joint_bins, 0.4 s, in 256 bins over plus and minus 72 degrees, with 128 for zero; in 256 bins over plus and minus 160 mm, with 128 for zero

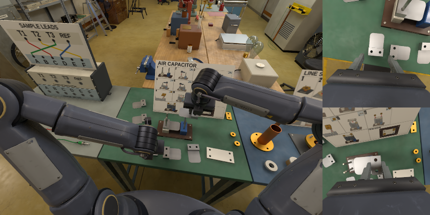R joints 18 38 70 100 115 -82 71, 467 -82 172, 32 -4 -95, -9 -100 1, 29. L joints 17 23 64 136 118 -57 95, 311 92 66, 30 3 -95, 9 -100 0, 71. Torso joints 496. Base. Camera 51 11 629, 68 10 -73, 14 -99 0

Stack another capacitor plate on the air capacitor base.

120 135 124 129 123 131 130 42 128 128 128 128 128 128 128 165 128 128 128 128
